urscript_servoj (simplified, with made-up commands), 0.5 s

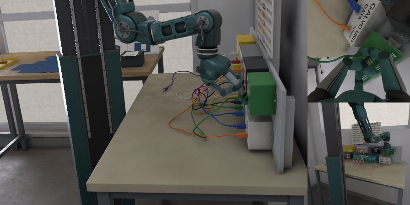R joints -39 20 82 -4 -103 -24, 455 333 165, 33 52 -79, 33 72 61, 24, tips 0 30 106, 14 8 150, -13 7 149. Torso joints 843. Base. Camera 1416 -244 554, -90 29 -33, 33 94 -7
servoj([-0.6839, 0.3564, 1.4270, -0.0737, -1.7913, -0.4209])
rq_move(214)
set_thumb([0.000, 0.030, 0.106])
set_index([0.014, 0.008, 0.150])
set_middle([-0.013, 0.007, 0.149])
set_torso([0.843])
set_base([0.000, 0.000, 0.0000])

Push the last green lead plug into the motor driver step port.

servoj([-0.6845, 0.3549, 1.4305, -0.0737, -1.7923, -0.4196])
rq_move(193)
set_thumb([0.000, 0.029, 0.105])
set_index([0.023, 0.013, 0.148])
set_middle([-0.022, 0.013, 0.147])
set_base([0.000, 0.000, -0.0001])
